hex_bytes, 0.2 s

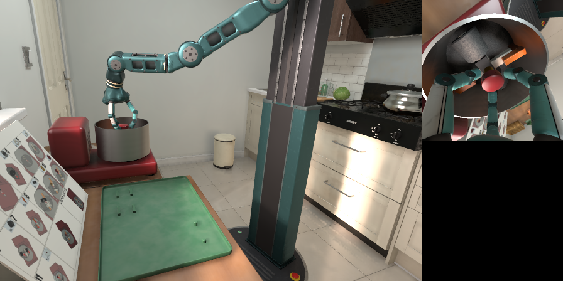R -339 263 943, 22 96 -18, 75 -29 -60, 50, tips 0 -33 152, 29 16 152, -29 16 153. Base. Camera 445, 1 31 95, 100 -4 0

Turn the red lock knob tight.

8018028077F79513BAA92800800800800800800800800800800800800
